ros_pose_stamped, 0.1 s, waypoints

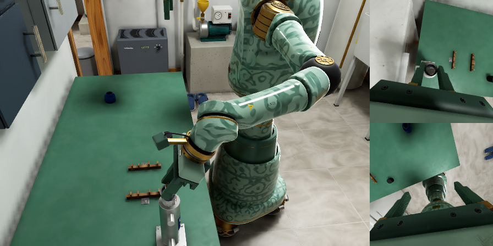R 411 -23 379, 0 0 -100, 0 -100 0, 110. L 336 731 217, 48 5 -88, 10 -99 0, 32. Base. Camera 269 1161 732, 5 -79 -61, -100 -7 0
right_pose: {position: {x: 0.4108, y: -0.0235, z: 0.3793}, orientation: {x: 1.000, y: 0.000, z: -0.001, w: 0.000}}
right_gripper: {position: 0.1100}
left_pose: {position: {x: 0.3355, y: 0.7306, z: 0.2169}, orientation: {x: -0.967, y: -0.051, z: -0.249, w: 0.012}}
left_gripper: {position: 0.0316}
base: {forward: 0.0000, left: 0.0000, turn_left: 0.000}

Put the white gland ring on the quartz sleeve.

right_pose: {position: {x: 0.4109, y: -0.0236, z: 0.3788}, orientation: {x: 1.000, y: 0.000, z: 0.000, w: 0.000}}
left_pose: {position: {x: 0.3339, y: 0.7307, z: 0.2143}, orientation: {x: -0.967, y: -0.051, z: -0.248, w: 0.012}}
left_gripper: {position: 0.0000}
base: {forward: -0.0002, left: 0.0001, turn_left: 0.000}
